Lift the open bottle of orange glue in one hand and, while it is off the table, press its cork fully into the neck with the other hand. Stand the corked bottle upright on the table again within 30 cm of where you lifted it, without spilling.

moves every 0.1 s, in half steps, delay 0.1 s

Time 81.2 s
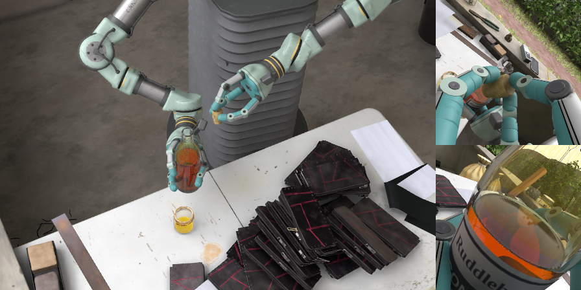C552 R492835487497500400400500503058t500461653i530521647m470520648e433807569 L512791507422524441461409516017t500509646i518491649m482491649e612745573

L441474470498506497500
L435486469
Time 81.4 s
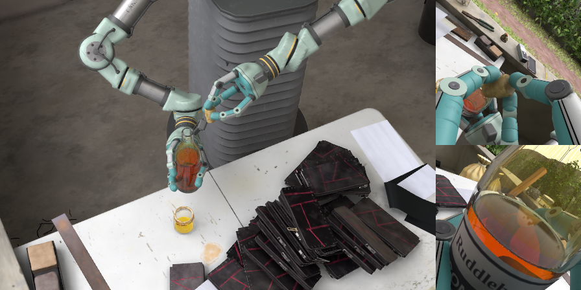C552 R492835487497500400400500503058t500461653i530521647m470520648e433807569 L507788505421524444460410518017t500509646i518491649m482491649e610744573

L435492469
L444496473
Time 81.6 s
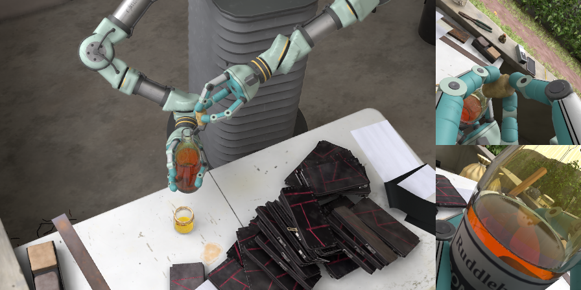C552 R492835487497500400400500503058t500461653i530521647m470520648e433807569 L502787502421524444459410518017t500509646i518491649m482491649e604745572

L456496479498500501500
L475496487
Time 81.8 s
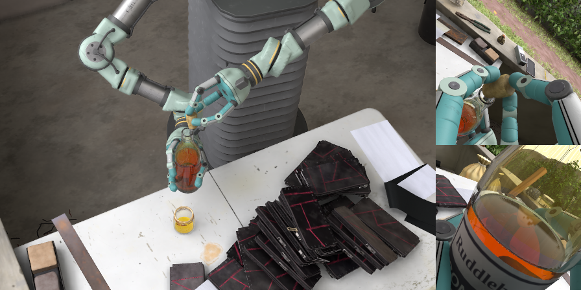C552 R492835487497500400400500503058t500461653i530521647m470520648e433807569 L497787499421524444459410518017t500509646i518491649m482491649e599747571

hold
hold
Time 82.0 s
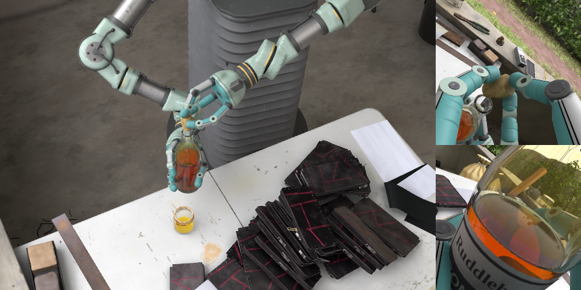C552 R492835487497500400400500503058t500461653i530521647m470520648e433808569 L495787497421524444460410519017t500509646i518491649m482491649e596749570

hold
hold
hold
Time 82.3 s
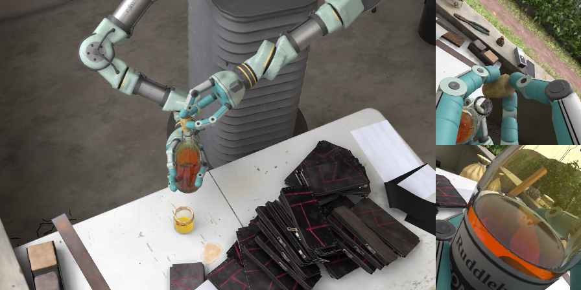C552 R492835487497500400400500503058t500461653i530521647m470520648e433808569 L495787497420524444460410519017t500509646i518491649m482491649e596749570

hold
L501494507
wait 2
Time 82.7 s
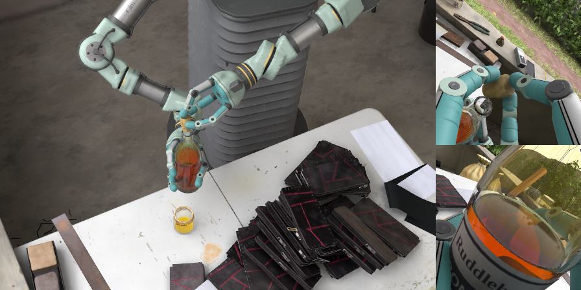C552 R492835487497500400400500503058t500461653i530521647m470520648e433808569 L495787497421524444460410519017t500509646i518491649m482491649e595749570

hold
L502496506
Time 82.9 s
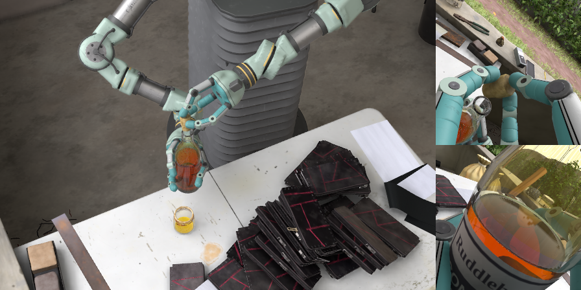C552 R492835487497500400400500503058t500461653i530521647m470520648e433808569 L494787498421524444460410519017t500509646i518491649m482491649e595749570

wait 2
L502498506500500497500
L500502510502498493500
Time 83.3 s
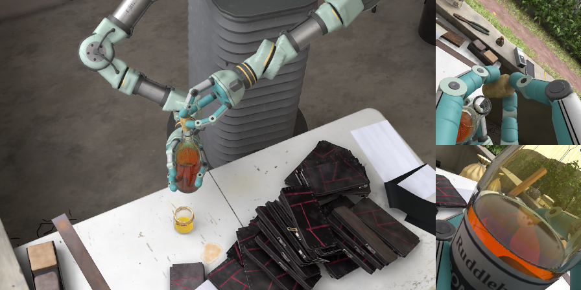C552 R492835487497500400400500503058t500461653i530521647m470520648e433807569 L495787498420524444460410519017t500509646i518491649m482491649e595749570

L498510514503498488500
L498516517505496484500
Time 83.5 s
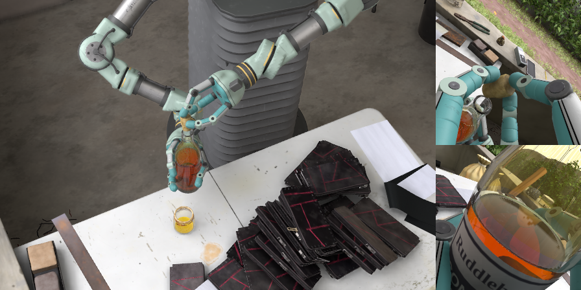C552 R492835487497500400400500503058t500461653i530521647m470520648e433808569 L495787498421525444459411518017t500509646i518491649m482491649e595748570

L499514516504496482500
L500510513
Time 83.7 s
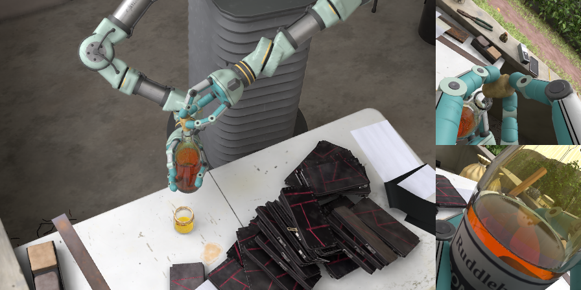C552 R492835487497500400400500503058t500461653i530521647m470520648e433807569 L494789499422529444455412517017t500509646i518491649m482491649e593744571

L502508509501498492500
L502508506
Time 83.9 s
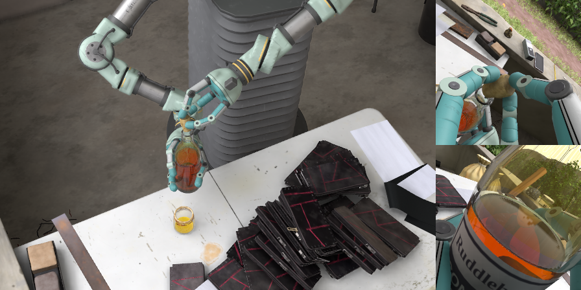C552 R492835487497500400400500503058t500461653i530521647m470520648e433807569 L494790500424533443451414516017t500509646i518491649m482491649e590740572

L504508505
L504506505
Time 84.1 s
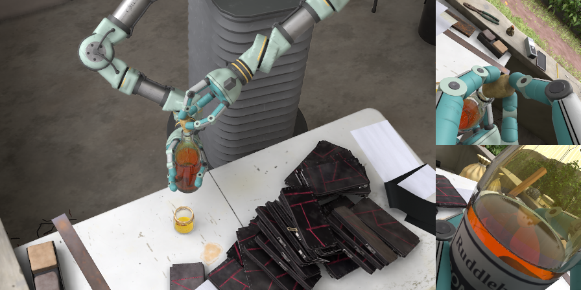C552 R492835487497500400400500503058t500461653i530521647m470520648e433808569 L494791500425534443449415515017t500509646i518491649m482491649e589740572

L502504506
L499502506
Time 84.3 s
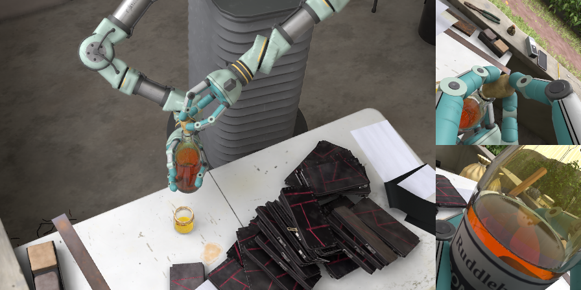C552 R492835487497500400400500503058t500461653i530521647m470520648e433808569 L494792500425535443449415515017t500509646i518491649m482491649e589740572

L499502506501504502500
L501500507504506502500
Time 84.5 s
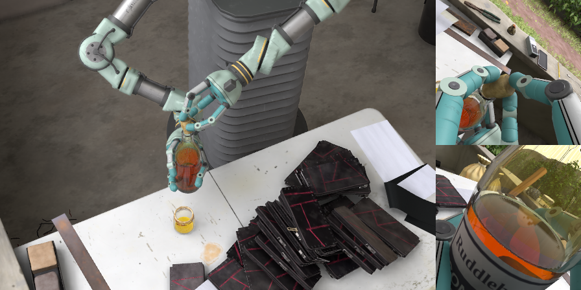C552 R492835487497500400400500503058t500461653i530521647m470520648e433808569 L494793500425535443449415515017t500509646i518491649m482491649e589740572

L504500505511508507500
L504498502519510511500
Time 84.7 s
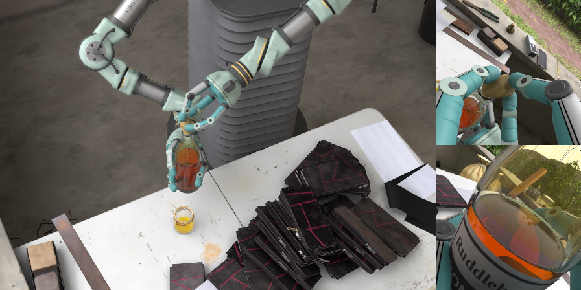C552 R492835487497500400400500503058t500461653i530521647m470520648e433808569 L494793500424535445450415515017t500509646i518491649m482491649e590742572

L506498498525510516500
L509498495529512518500
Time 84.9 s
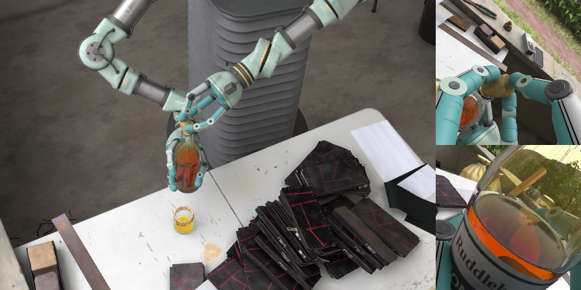C552 R492835487497500400400500503058t500461653i530521647m470520648e433808569 L494794500422535448452413513017t500509646i519492649m482491649e592745571

L509500495530510520500
L511500494530510520500
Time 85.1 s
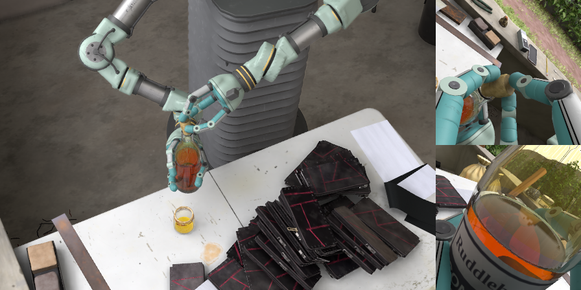C552 R492835487497499400400500503058t500461653i530521647m470520648e433808569 L494794500419535453457410507017t500509646i519492649m482490649e595752570

L509502495529510518500
L509502495524510514500
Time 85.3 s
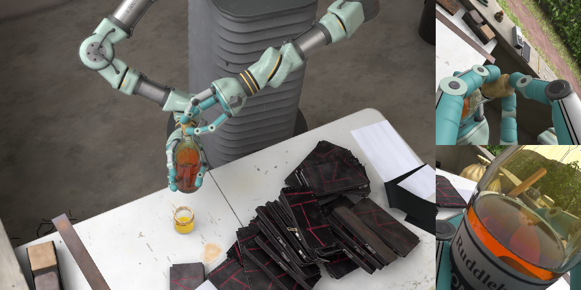C552 R492835487497499400400500503058t500461653i530521647m470520648e433808569 L495794499416535459461408500017t500509646i519492649m482491649e597758569

L508502497517510509500
L504500499509510505500
